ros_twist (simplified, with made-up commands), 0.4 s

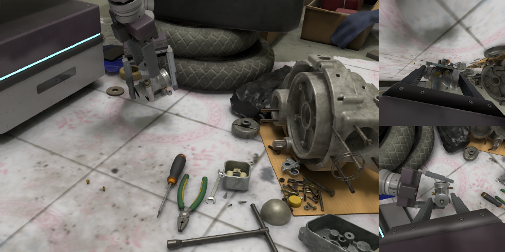R 454 57 174, 2 35 -94, 92 -38 -12, 54. L 464 71 108, 57 -63 -53, 81 55 22, 94. Camera 986 -717 598, -40 75 -53, 87 49 3

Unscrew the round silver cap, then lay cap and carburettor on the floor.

right_twist: {linear: {x: 0.001, y: 0.000, z: 0.000}, angular: {x: 0.04, y: 0.73, z: -1.96}}
right_gripper: {position: 0.054}
left_twist: {linear: {x: 0.000, y: 0.000, z: 0.000}, angular: {x: 0.00, y: 0.00, z: 0.00}}
left_gripper: {position: 0.084}
